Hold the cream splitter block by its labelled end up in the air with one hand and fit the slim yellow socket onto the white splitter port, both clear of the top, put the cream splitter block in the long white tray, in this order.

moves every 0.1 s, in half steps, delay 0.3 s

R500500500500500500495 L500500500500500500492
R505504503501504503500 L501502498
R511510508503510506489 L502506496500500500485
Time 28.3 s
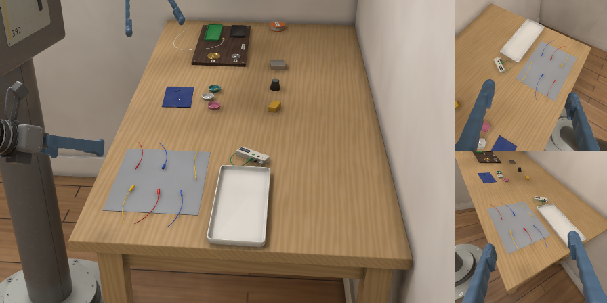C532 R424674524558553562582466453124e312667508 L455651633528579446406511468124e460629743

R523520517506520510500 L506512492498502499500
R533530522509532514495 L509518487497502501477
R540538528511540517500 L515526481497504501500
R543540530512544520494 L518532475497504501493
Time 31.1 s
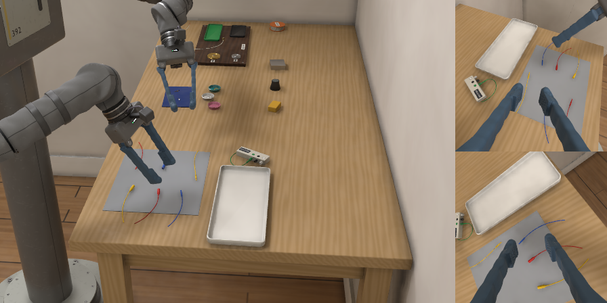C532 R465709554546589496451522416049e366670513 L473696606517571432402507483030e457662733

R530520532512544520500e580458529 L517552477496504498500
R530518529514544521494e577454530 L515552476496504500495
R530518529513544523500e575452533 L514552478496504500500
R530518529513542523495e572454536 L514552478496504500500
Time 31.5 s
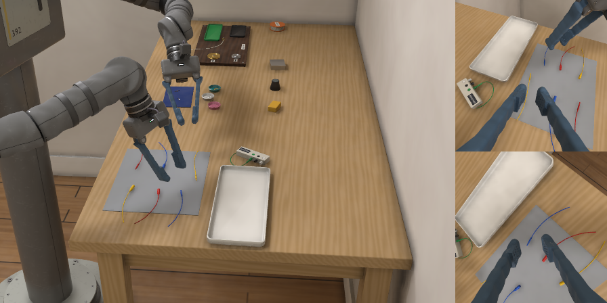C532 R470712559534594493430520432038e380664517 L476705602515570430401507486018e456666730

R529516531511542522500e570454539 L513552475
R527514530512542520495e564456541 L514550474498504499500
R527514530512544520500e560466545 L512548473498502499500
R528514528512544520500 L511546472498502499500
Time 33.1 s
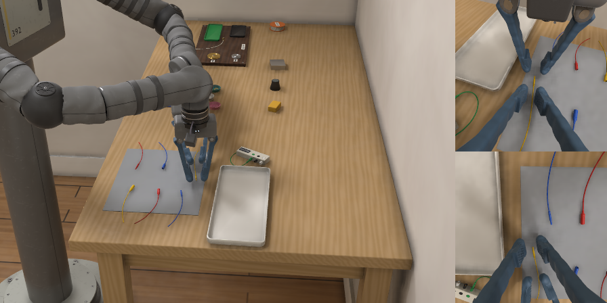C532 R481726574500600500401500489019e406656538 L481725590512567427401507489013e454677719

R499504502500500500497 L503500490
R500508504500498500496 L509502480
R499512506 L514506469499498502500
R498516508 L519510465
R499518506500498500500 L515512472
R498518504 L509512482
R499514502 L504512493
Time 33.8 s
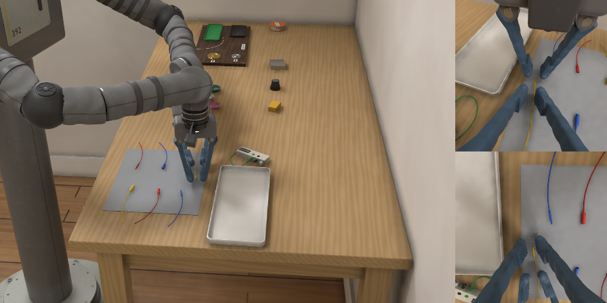C532 R481728575500600500401500488015e406657539 L482726587512567427401506489013e454677714

R499510502 L501510498
L500508500
R502504501
hold
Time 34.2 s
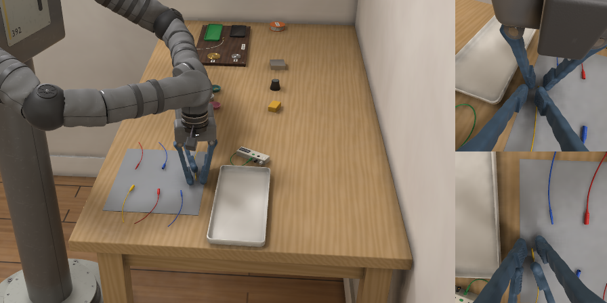C532 R481730576500600500401500488015e406658540 L483727583512567427401506488013e454678712

hold
hold
R500504500500500500493
R502504501500500500493
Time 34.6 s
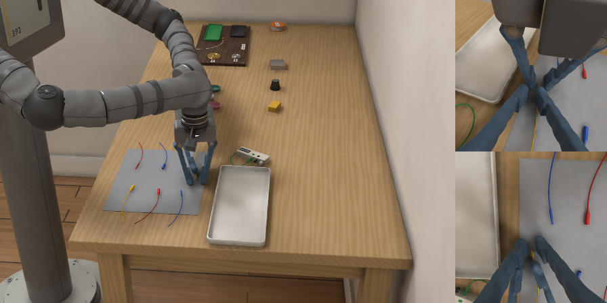C532 R481731576500600500401500488015e406658540 L483728583513567427401506488013e454678712

R502504501500500500493
hold
R500504500500500500490
R500502500
hold
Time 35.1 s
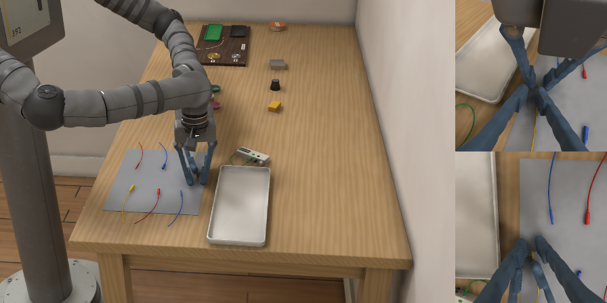C532 R481731576500600500401500488006e406658540 L483728583513567427401506488013e454678712

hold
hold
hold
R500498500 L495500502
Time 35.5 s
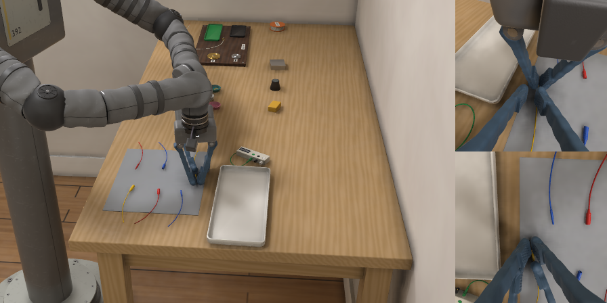C532 R481731576500600500401500488001e406658540 L483728583513567427401506488013e454678712

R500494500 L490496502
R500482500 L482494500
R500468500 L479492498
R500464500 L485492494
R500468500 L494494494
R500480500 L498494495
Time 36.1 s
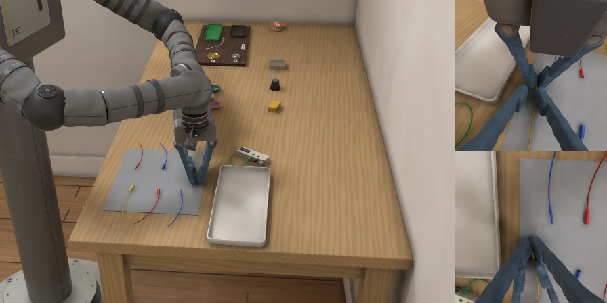C532 R481729576500600500401500488001e406657539 L481727583513567427401506488013e454679712

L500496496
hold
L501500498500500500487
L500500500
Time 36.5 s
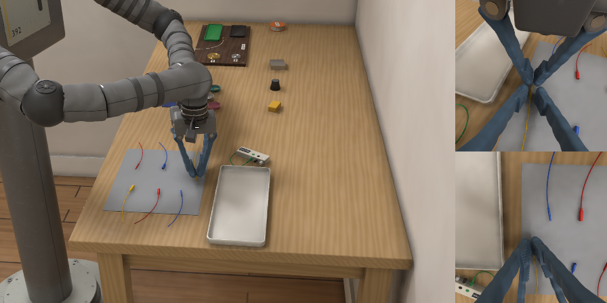C532 R481725576500600500401500488000e407655538 L480726583513567427401506488013e454679712

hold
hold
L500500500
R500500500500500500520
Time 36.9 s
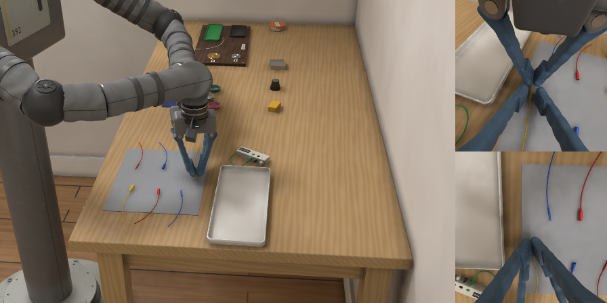C532 R481724576500600500401500488000e407654538 L480726583513567427401506488013e454679712

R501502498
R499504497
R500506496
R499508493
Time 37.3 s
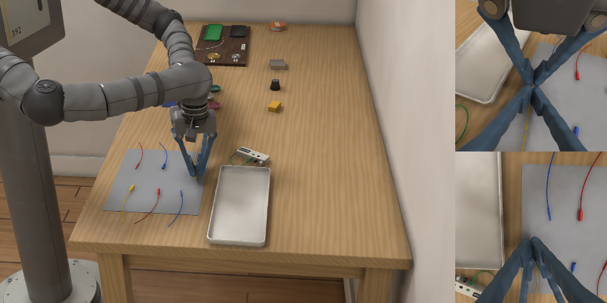C532 R481724576500600500401500488000e407654538 L480726583513567427401506488000e454679712

R502508492
R501506494
R500504496
hold
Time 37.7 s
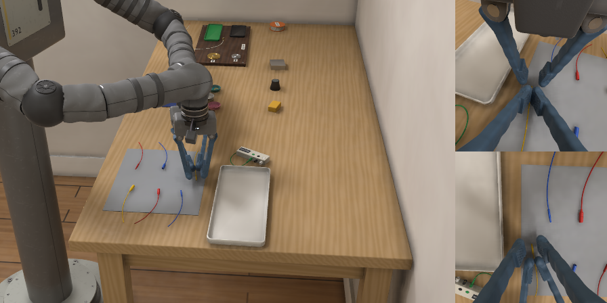C532 R481726575500600500401500488020e406655538 L480726583513567427401506488000e454679712

hold
hold
R501504503500500500497 L504500500500500500513
R500508504500500500495 L511500501
R501514507 L517500502
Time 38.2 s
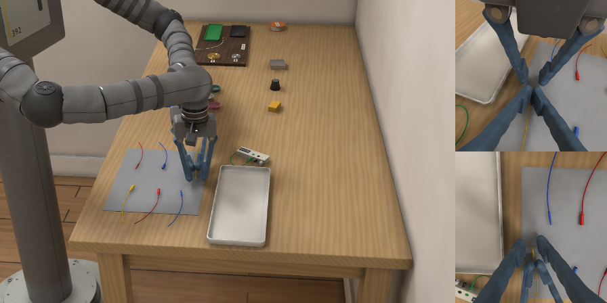C532 R481726574500600500401500488020e406655538 L480726583513567427401506488000e454679712

R501516507500502500500 L519500503
R499518506 L516506504
R500518504 L510510503
R499516502 L504512502
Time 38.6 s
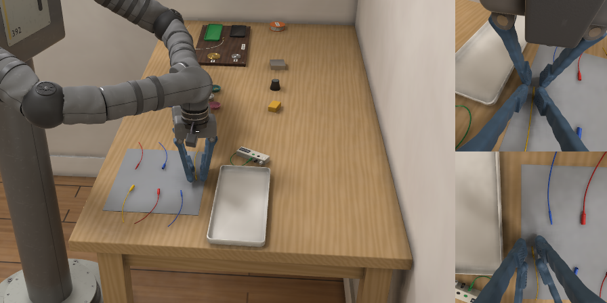C532 R481728575500600500401500488015e406656539 L482726583513567427401506488013e454678711

R500512500 L502512501
R500508500
hold
hold
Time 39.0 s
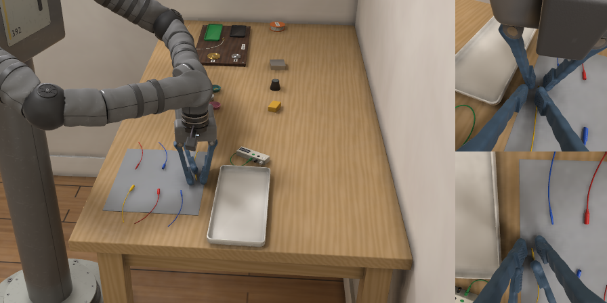C532 R481731576500600500401500489015e406658540 L484728583513567427401506488013e454678711

R500504500500500500493
R500504500500500500493
R500504500500500500493
R500504500500500500487
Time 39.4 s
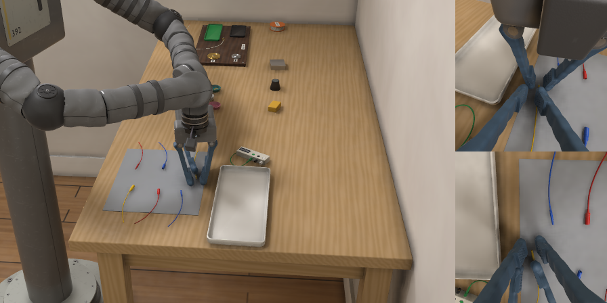C532 R481731576500600500401500489015e406658540 L484728583513567427401506488013e454678711

hold
hold
hold
hold
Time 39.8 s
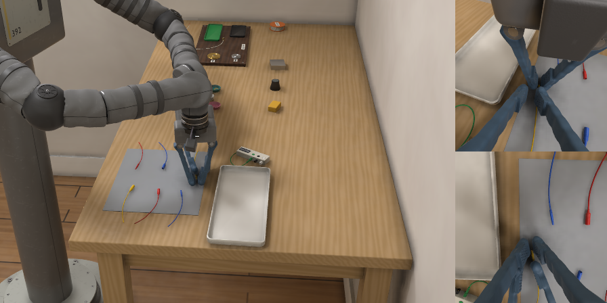C532 R481731576500600500401500489002e406658540 L484728583513567427401506488013e454678711

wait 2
R500500500 L495500502
R500498500 L490498502
R500492500 L483496502
R500484500 L479494500
R500474500 L483494498
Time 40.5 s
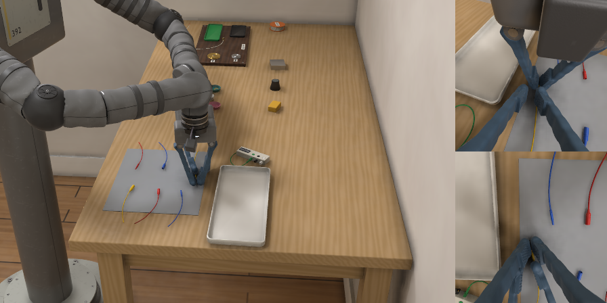C532 R481731576500600500401500489001e406658540 L483728583513567427401506488013e454678712

R500468500 L493494496
R500470500 L498496495
R500478500 L500494496
hold
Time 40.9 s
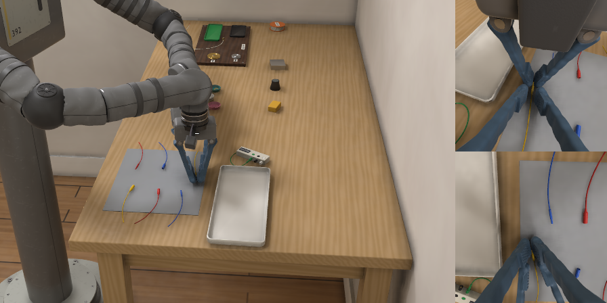C532 R481727576500600500401500489001e406656539 L480727583513567427401506488013e454679712

L501498498
R500498500
L501500498500500500487
L500500500
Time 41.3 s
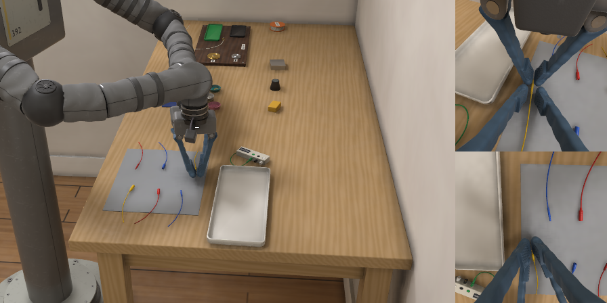C532 R481725576500600500401500489001e407654538 L481726583513567427401506488013e454679712

hold
hold
hold
hold
hold
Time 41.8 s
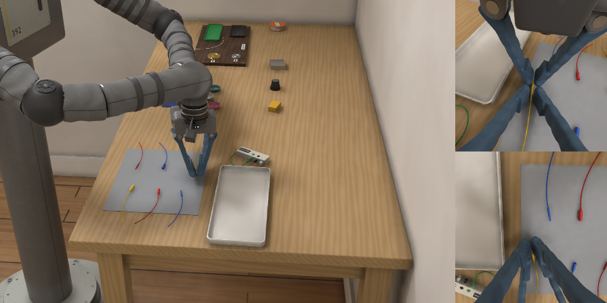C532 R481725576500600500401500489001e407654538 L481726583513567427401506488002e454679712

hold
R500500500500500500510
hold
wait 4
R503492495500498500509 L500496504
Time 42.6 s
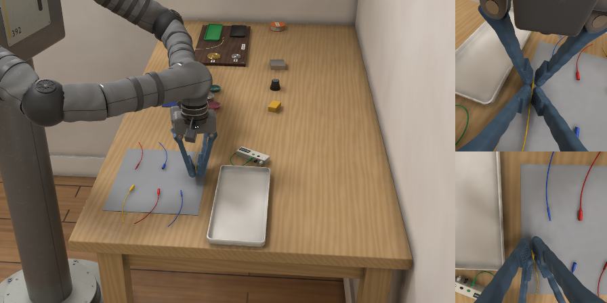C532 R481725576500600500401500489016e407654538 L481726583513567427401506488002e454679712

R506480485 L499488515
R516466491496490498503 L496474532
R532460512495480497500 L497460553
R547460543491468495503 L497448569500502500500
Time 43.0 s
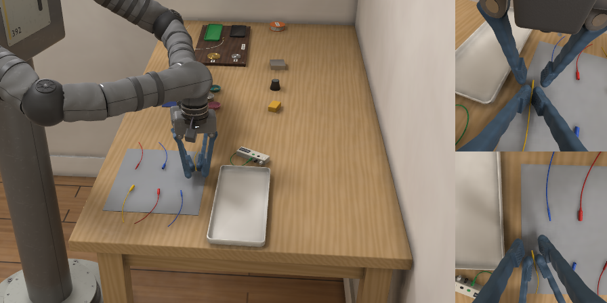C532 R481724575500600500401500488025e407654538 L480726583513567427401506488002e454678712

R556466569489460494500 L502442581
R559476581489456492504 L502440585
R559484586487454491500 L506440587
R559490584487452491503 L507442590
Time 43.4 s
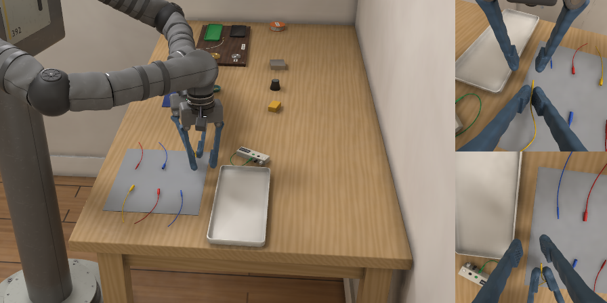C532 R488717579502600496404501474031e412648544 L480718593513567427401506488002e454674723

R557496580487452491500 L508446591
R555502575487452491503 L509448593
R553508571487452491500 L508452595
R550514568487452491503 L508458595
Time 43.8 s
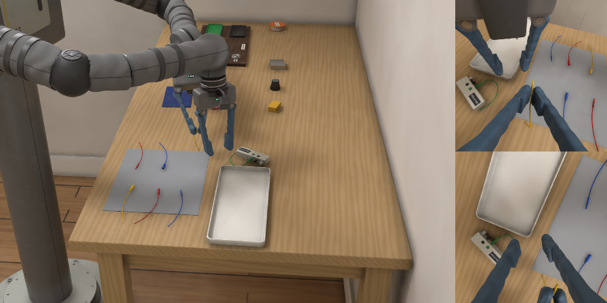C532 R498715593508599491414502449038e419645558 L481709608513567427401506488002e453667736

R547520564487452491500 L508462595
R541522556489456492500 L507470585
R533522545490464493500 L507478567
R524516531494474494500 L503486545
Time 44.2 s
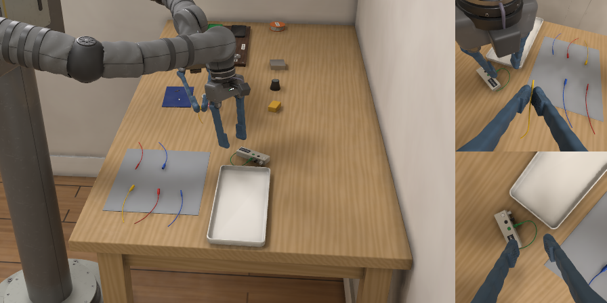C532 R506717604516598487431501427044e423644573 L483701623513567427401506489002e448659750

hold
hold
L501500503
hold
